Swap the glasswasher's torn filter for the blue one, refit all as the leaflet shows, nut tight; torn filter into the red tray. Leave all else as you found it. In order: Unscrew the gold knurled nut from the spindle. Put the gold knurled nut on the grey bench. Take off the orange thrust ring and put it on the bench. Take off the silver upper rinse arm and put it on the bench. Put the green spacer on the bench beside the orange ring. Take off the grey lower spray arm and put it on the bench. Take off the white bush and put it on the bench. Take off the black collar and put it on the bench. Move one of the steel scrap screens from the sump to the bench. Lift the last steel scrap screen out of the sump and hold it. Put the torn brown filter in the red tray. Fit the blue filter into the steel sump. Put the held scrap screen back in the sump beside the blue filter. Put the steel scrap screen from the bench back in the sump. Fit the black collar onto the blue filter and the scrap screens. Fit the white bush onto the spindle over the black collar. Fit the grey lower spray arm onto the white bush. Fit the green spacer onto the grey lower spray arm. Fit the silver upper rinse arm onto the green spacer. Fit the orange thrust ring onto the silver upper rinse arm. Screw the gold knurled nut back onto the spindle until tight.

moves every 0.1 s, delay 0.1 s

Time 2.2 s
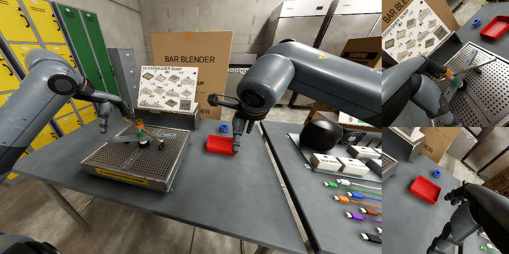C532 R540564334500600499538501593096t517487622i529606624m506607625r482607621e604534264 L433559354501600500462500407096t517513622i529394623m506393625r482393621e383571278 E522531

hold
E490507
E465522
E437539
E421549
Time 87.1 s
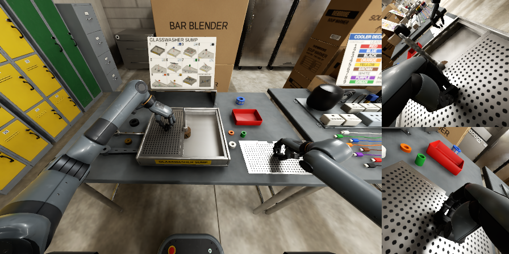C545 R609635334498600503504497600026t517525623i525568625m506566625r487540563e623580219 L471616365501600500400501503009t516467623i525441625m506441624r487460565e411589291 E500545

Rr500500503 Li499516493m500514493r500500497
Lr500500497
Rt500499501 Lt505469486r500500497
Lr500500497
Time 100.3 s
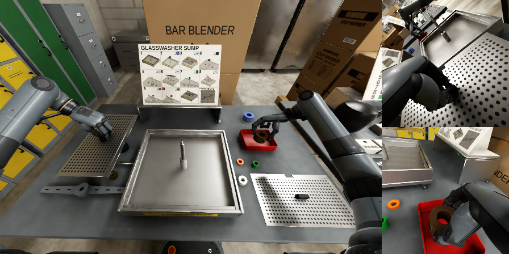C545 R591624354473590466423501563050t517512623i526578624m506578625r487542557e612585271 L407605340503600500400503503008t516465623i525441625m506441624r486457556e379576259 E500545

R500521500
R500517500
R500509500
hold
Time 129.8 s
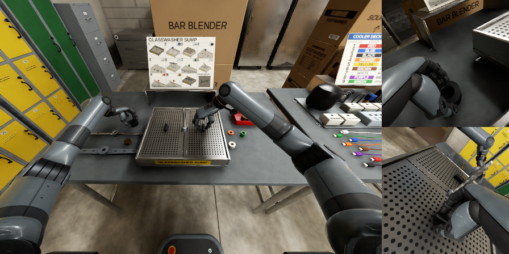C545 R517616363498600499400498499023t517527624i525566625m506566625r487540566e590582294 L412635394533594494480500402048t517486623i526422624m506422624r487459563e402586286 E500545

Lt501476496r500500497
hold
hold
R501486499t500495500i500505500m500505500 L500486500m500513497r500499498
R503473499500501501500t500489500i501511500m500511500 L501472499
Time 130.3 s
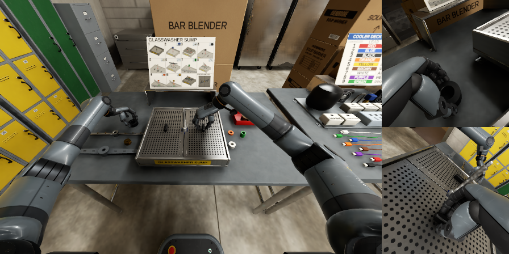C545 R517616363498600499400498499023t517527624i525566625m506566625r487540567e590582294 L412635394533594494480500402048t516487624i526422624m506423624r487459559e402586286 E500545

R509474497499506501500t500484500i501516500m500515500 L507464497e488490495
R516483495497511501500t500482500i502517500m500517500 L515463493500501500500t503476496r500499498
R522492495497515503500t500482500i502518500m500518500 L525463490500503500500
R525498494497517503500t500481500i502518500m500518500 L533465488500504500500
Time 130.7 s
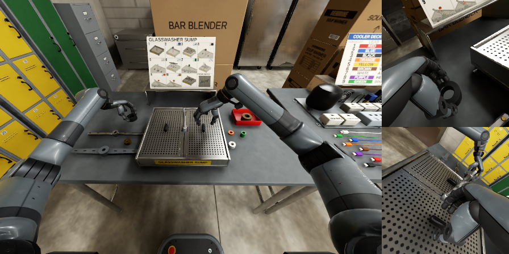C545 R521606362497600498400497508053t516513624i527582625m506581625r487540567e594580293 L415620393533594494479501402048t516487623i526422624m506423625r487458557e397583284 E500545

R526501494496518503500t500482498i502516499m500518499e525501478 L537468487500504500500
R526501494496518503500t501486497i501510499m500514499 L538469486500504500500
R526501493496518503500t501492498i501507499 L539471485500504500500
R526502493496518503500 L540471485500504500500
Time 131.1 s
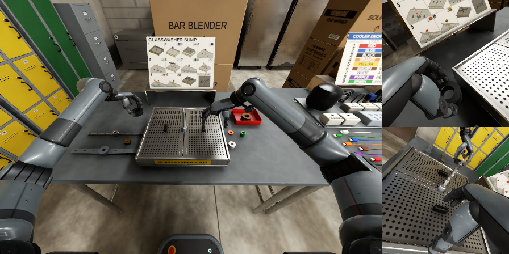C545 R532606359491599494406494534095t517491623i529602624m506603625r487540567e605580283 L430606387532594492474501404048t517487624i526422624m506423625r486458556e394582282 E500545

R526503493496517502500 L540472485499504500500
R526504494497517502500 L540472486499504500500
R525504494497518503500 L541472486500504499500
R525505493496518503500 L541472485500504499500
